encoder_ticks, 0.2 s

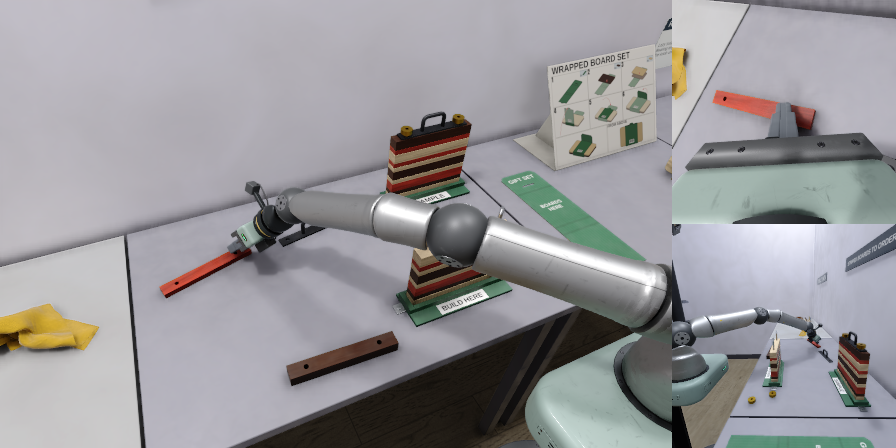R joints -47 79 -29 39 71 31 151, 698 576 35, 41 59 -70, 56 -76 -32, 0. Torso joints 509. Camera -69 631 777, 68 -28 -68, -39 -92 -1
1512,2947,1717,2486,2854,2402,3769,0,509

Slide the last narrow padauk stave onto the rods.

1512,2956,1712,2478,2857,2400,3827,0,509
